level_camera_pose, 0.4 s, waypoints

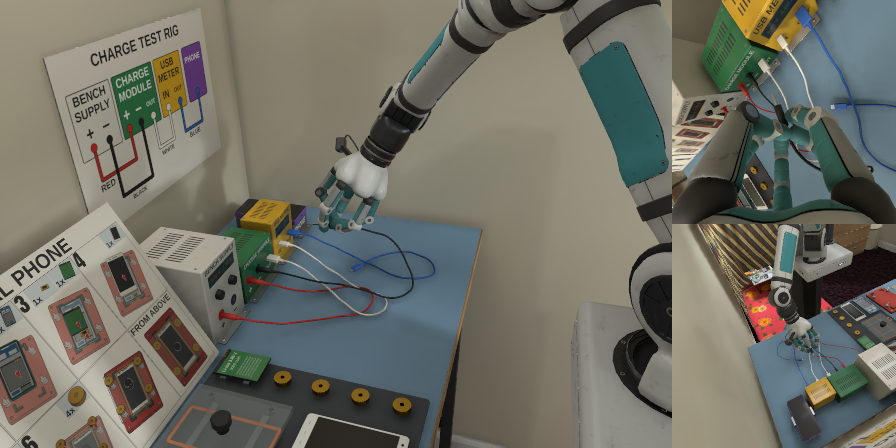R -27 522 913, -52 85 -4, 77 46 -44, 0, tips 0 -1 128, 14 -3 148, 9 9 132, -9 6 132, -18 -6 147. Base. Camera 647, -2 50 87, 100 4 0
R493631478448585496577546456000t500500500i500500500m500500500r500500500l500500500 B500500500

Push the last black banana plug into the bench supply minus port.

R485635457436575484572553455000t500503498i498500499m495495495r508495494
